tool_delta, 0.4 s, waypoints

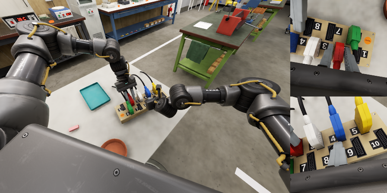R 29 517 388, -30 65 70, 92 1 39, 0. L -83 491 371, 25 87 -42, -86 0 -51, 27. Base. Head 17 52. Camera 574, 0 78 62, 100 0 0

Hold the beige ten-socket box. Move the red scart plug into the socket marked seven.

R484502514500495499500 L493499507499501500473 B500500501 E499500
